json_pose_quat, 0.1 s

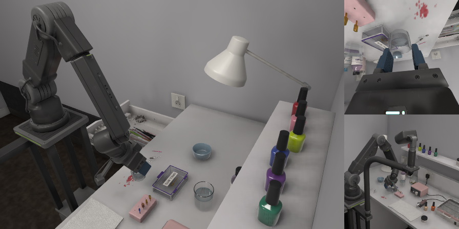R 368 40 96, 9 49 -87, -99 16 -1, 46. Camera 808 -392 670, -48 69 -54, 84 54 -5
{"arm": {"position": [0.368, 0.040, 0.096], "rotation": [0.199, -0.627, 0.735, 0.164], "gripper": 0.046}}

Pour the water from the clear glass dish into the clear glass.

{"arm": {"position": [0.407, 0.050, 0.111], "rotation": [0.188, -0.670, 0.698, 0.168], "gripper": 0.040}}
